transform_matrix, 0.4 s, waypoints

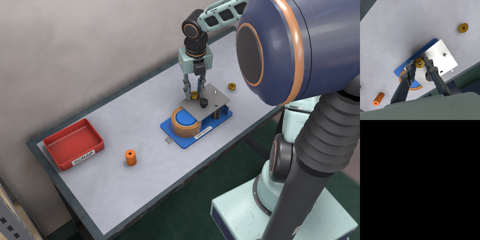R 512 -25 91, 1 -1 -100, -21 -98 0, 28. Base. Camera -235 428 997, 56 -30 -77, -47 -88 0
matrix: 0.979 -0.206 0.011 0.512 -0.206 -0.979 -0.006 -0.025 0.013 0.004 -1.000 0.091; gripper: 0.028
base: 0.000 0.000 0.000

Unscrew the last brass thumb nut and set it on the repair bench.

matrix: 0.978 -0.210 0.000 0.512 -0.210 -0.978 -0.016 -0.027 0.003 0.015 -1.000 0.089; gripper: 0.037
